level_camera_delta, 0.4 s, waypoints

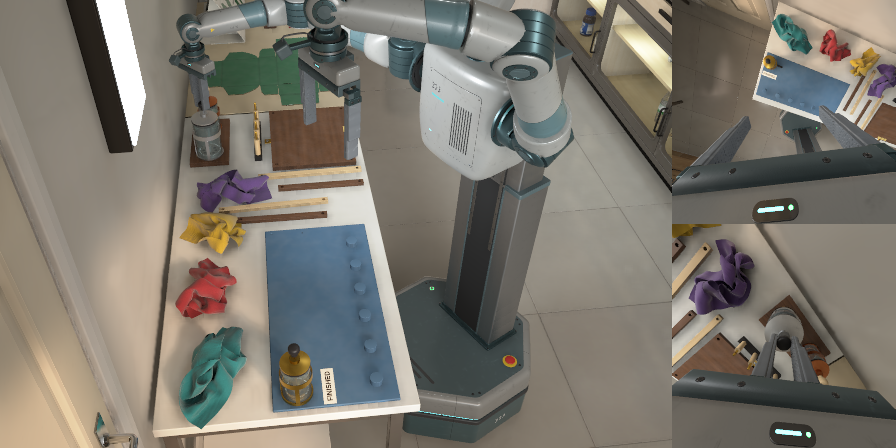R -441 1168 1884, 0 100 0, -76 -1 65, 25. L -19 730 1067, 0 100 0, -56 0 83, 128. Base. Camera 1377, -1 67 74, 100 1 0

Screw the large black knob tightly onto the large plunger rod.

R500501501500398499516 L500500500 B500500500
